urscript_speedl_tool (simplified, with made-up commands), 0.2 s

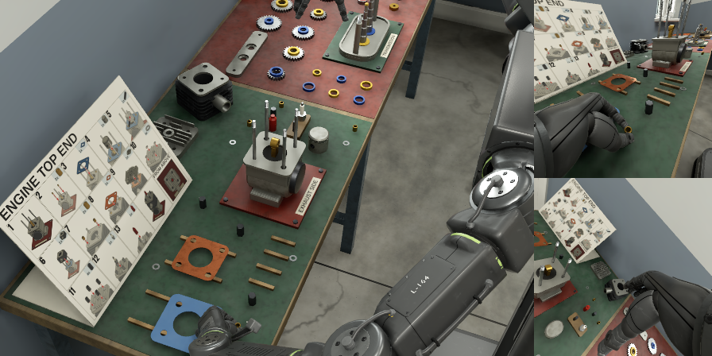R 121 812 1238, 0 100 0, -99 0 13, 81, tips 13 -10 103, 18 89 104, 3 90 105, -11 90 102, -24 88 86. L -53 1133 676, 46 82 35, 61 0 -79, 1, tips 12 -29 104, 13 -49 105, 5 -37 55, -8 -34 50, -18 -33 45. Base. Camera 1954, 0 73 68, 100 -1 0

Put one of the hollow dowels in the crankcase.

right: speedl(in_tool([0.000, 0.000, 0.000, 0.00, 0.00, 0.00]), a=5)
right: rq_move(0)
right: set_thumb([0.000, 0.000, 0.000])
right: set_index([0.000, 0.000, 0.000])
right: set_middle([0.000, 0.000, 0.000])
right: set_ring([0.000, 0.000, 0.000])
right: set_little([0.000, 0.000, 0.000])
left: speedl(in_tool([0.119, -0.051, -0.047, 0.00, 0.00, 0.00]), a=5)
left: rq_move(255)
left: set_thumb([0.000, 0.000, 0.000])
left: set_index([0.000, 0.000, 0.000])
left: set_middle([0.000, 0.000, 0.000])
left: set_ring([0.000, 0.000, 0.000])
left: set_little([0.000, 0.000, 0.000])
set_base([0.000, 0.000, 0.00])
